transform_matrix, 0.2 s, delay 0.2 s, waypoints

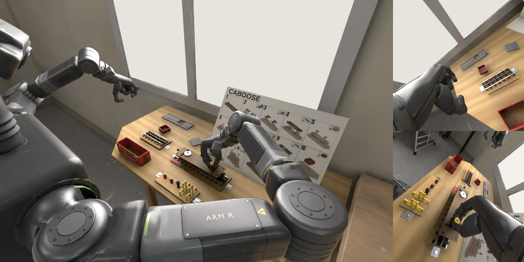R 462 -130 75, 0 -1 -100, 4 100 -1, 9, tips 15 34 124, 24 57 125, 6 59 125, -10 40 59, -21 41 53. L 449 326 197, 0 0 -100, -100 0 0, 23, tips 17 -20 106, 17 -74 107, 6 -44 74, -10 -40 66, -21 -39 59. Base. Camera 26 -451 586, 62 55 -56, 65 -76 -3
right matrix: -0.999 0.037 0.002 0.462 0.037 0.999 -0.008 -0.130 -0.002 -0.008 -1.000 0.075; gripper: 0.009; thumb: 0.015 0.034 0.124; index: 0.024 0.057 0.125; middle: 0.006 0.059 0.125; ring: -0.010 0.040 0.059; little: -0.021 0.041 0.053
left matrix: 0.000 -1.000 0.000 0.449 -1.000 0.000 -0.003 0.326 0.003 0.000 -1.000 0.197; gripper: 0.023; thumb: 0.017 -0.020 0.106; index: 0.017 -0.074 0.107; middle: 0.006 -0.044 0.074; ring: -0.010 -0.040 0.066; little: -0.021 -0.039 0.059
base: 0.000 0.000 0.000

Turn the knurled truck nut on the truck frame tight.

right matrix: -0.776 0.630 -0.007 0.462 0.630 0.776 -0.007 -0.129 0.001 -0.009 -1.000 0.076; gripper: 0.000; thumb: 0.018 0.050 0.119; index: 0.022 0.050 0.122; middle: 0.005 0.051 0.121; ring: -0.010 0.042 0.056; little: -0.021 0.042 0.051
left matrix: -0.004 -1.000 -0.002 0.449 -1.000 0.004 -0.002 0.326 0.002 0.002 -1.000 0.198; gripper: 0.024; thumb: 0.016 -0.020 0.107
base: 0.000 -0.001 0.000
